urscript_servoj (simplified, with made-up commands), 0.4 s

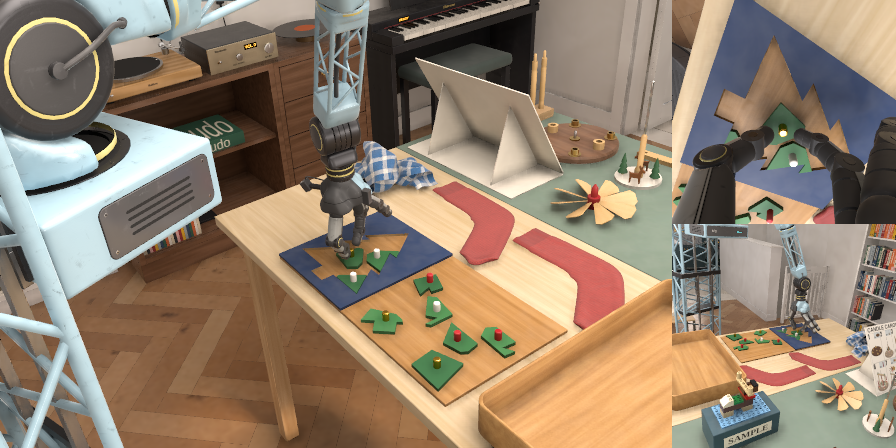R joints 3 80 20 87 -63 22 55, 722 141 51, 5 0 -100, 99 10 5, 26, tips 0 -26 176, 30 123 159, 0 24 178, -30 124 157. Torso joints 851. Camera -253 -632 861, 66 55 -52, 59 -80 -9
servoj([0.0449, 1.3914, 0.3440, 1.5234, -1.0958, 0.3785, 0.9685])
rq_move(211)
set_thumb([0.000, -0.026, 0.176])
set_index([0.030, 0.123, 0.159])
set_middle([0.000, 0.024, 0.178])
set_ring([-0.030, 0.124, 0.157])
set_torso([0.851])

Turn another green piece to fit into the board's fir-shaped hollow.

servoj([0.0415, 1.4059, 0.3412, 1.5107, -1.1040, 0.3744, 0.9751])
rq_move(239)
set_thumb([0.000, -0.018, 0.176])
set_index([0.030, 0.125, 0.156])
set_middle([0.000, 0.014, 0.179])
set_ring([-0.030, 0.125, 0.157])
